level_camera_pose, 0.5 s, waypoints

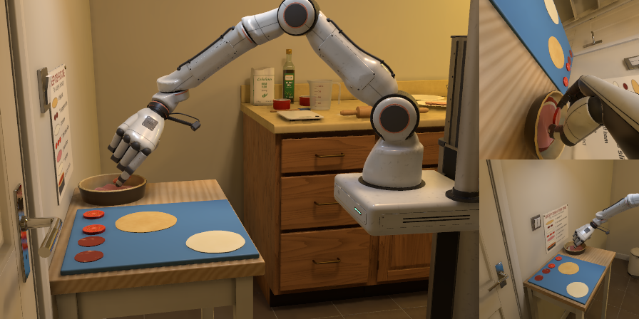R -319 395 1452, -55 83 4, -3 2 -100, 26, tips 21 33 176, 21 99 178, 9 62 99, -14 58 89, -31 57 81. Base. Camera 451, 0 23 97, 100 1 0
R420599613445583504497502400026t500500500i500500500m500500500r500500500l500500500 B500500500

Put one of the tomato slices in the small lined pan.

R420605613444583504497503400022t500503500i500497500r500500501
